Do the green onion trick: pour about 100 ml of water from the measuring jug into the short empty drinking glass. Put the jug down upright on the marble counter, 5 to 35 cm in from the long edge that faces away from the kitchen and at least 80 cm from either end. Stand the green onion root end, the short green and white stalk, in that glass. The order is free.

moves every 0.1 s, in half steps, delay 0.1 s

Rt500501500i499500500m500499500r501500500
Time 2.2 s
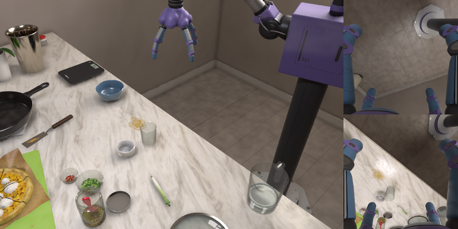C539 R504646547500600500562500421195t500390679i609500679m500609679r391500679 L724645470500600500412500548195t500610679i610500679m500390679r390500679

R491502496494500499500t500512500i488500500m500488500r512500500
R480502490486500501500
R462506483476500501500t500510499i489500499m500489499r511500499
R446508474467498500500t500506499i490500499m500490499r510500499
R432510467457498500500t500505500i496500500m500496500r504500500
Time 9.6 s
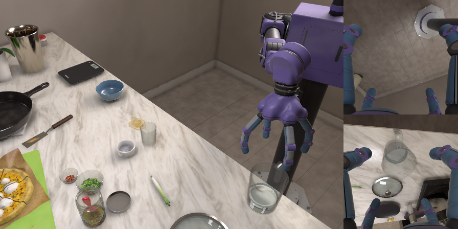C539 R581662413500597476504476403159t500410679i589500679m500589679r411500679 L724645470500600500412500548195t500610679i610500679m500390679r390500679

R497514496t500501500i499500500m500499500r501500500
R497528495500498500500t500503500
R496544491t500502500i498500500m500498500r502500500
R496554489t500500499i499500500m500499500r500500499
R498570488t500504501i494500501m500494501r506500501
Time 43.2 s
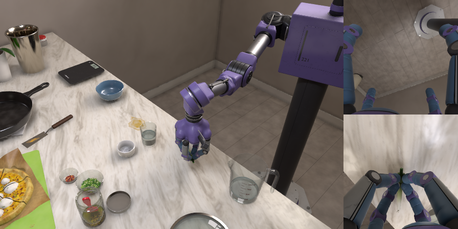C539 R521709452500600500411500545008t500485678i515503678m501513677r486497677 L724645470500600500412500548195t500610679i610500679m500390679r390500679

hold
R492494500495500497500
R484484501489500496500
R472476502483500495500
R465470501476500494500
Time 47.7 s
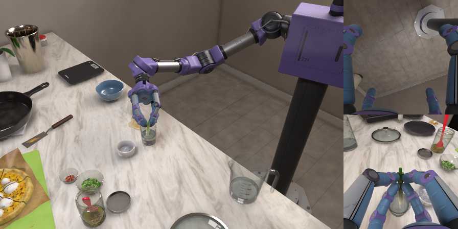C539 R477691477517542411422561514017t500480678i518500677m500517677r482500677 L724645470500600500412500548195t500610679i610500679m500390679r390500679

R500496500t500496500i506500501m500506501r495500501
Rt500499500i502500501
R500498502t500495500i505500500m500506500r494500500
R500492508t500492500i509500500m500509500r491500500
R497482515i508500500
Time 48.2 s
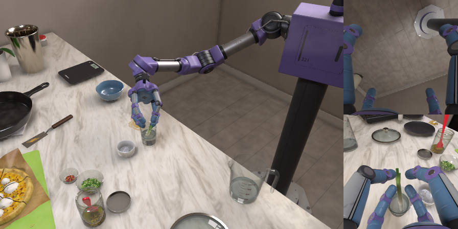C539 R478690477517542411422561514037t500471679i528500679m500528679r472500679 L724645470500600500412500548195t500610679i610500679m500390679r390500679

R495472525t500496500
R494464532500498500500
R494458540
R492452544
R492454542
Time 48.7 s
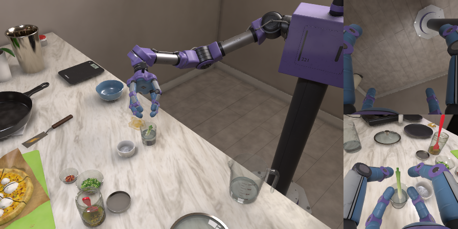C539 R476682486517542411422560514049t500465679i535500679m500534679r466500679 L724645470500600500412500548195t500610679i610500679m500390679r390500679

R493460538
R495470527
R498478521
R498488511
hold
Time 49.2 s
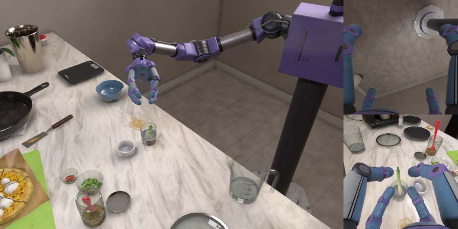C539 R474673494517542411422561514049t500465679i535500679m500534679r466500679 L724645470500600500412500548195t500610679i610500679m500390679r390500679

hold
hold
hold
hold
hold
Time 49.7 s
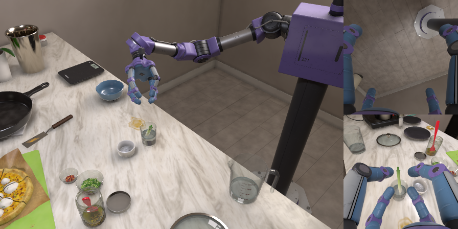C539 R474673494517542411422561513049t500465679i535500679m500534679r466500679 L724645470500600500412500548195t500610679i610500679m500390679r390500679

hold
hold
hold
hold
hold
